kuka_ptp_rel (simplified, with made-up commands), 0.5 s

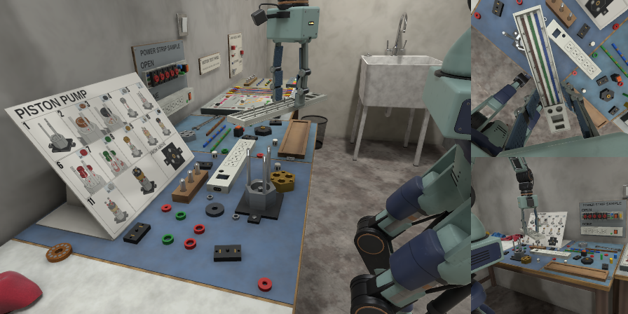R joints 17 17 29 127 -12 39 -44, 393 61 206, 0 1 -100, 91 -42 0, 53. Torso joints 362. Base. Camera 237 710 368, 37 -82 -44, -92 -40 -3

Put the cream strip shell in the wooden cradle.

PTP_REL {A1 14.43, A2 7.02, A3 -2.95, A4 -2.79, A5 -4.61, A6 -3.12, A7 -27.59}
GRIP(46.7)
